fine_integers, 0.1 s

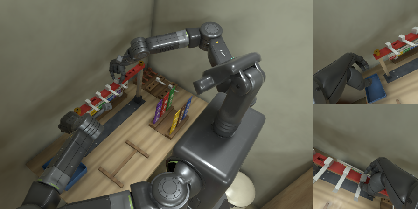R 541 -168 318, -9 17 -98, 99 -3 -10, 16, tips 15 25 124, 15 69 125, 6 43 68, -10 41 59, -22 40 54. L 459 147 323, 14 -17 -98, -99 -1 -14, 31, tips 15 -23 125, 24 -70 125, 6 -70 125, -10 -40 66, -22 -39 59. Base. Camera -45 472 1127, 32 -59 -74, -80 -59 11
54138,-16766,31779,-21324,-20423,-844,1626,1463,2477,12414,1540,6864,12503,638,4343,6827,-985,4133,5942,-2167,4030,5351,45941,14688,32256,21861,-21980,3439,3107,1486,-2348,12469,2358,-6957,12542,579,-6954,12518,-983,-3987,6578,-2151,-3891,5941,0,0,0

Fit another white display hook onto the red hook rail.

54171,-17276,34110,-21368,-20462,-819,1763,1483,2387,12416,1439,6941,12502,637,4335,7259,-986,3945,6362,-2095,3885,5817,45922,14674,32267,21867,-21987,3427,3105,1498,-2352,12472,2356,-6968,12543,576,-6960,12514,-987,-4037,6592,-2132,-3888,5949,12,-7,0
